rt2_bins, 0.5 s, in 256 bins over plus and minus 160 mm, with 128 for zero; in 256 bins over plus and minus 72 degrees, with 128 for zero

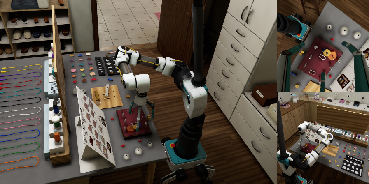R 427 50 116, -1 3 -100, 100 5 -1, 155, tips 0 -82 203, 74 42 203, -74 42 203. Base. Camera 758 982 1228, -23 -71 -67, -96 26 6

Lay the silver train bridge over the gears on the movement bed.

0 133 115 127 128 128 127 11 128 133 128 122 125 128 134 124 128 128 128 128
